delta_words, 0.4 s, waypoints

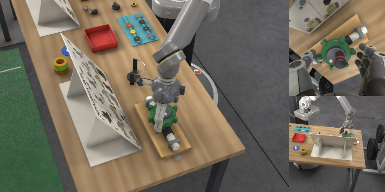R 103 1176 934, 0 100 0, 26 0 97, 130, tips 0 -78 176, 30 76 178, 0 76 178, -30 75 178. Camera 1272, 2 76 65, 100 -3 0

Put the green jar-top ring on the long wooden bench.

R right 0 cw 16 open 1t500499500i500501500m500500500r500501500
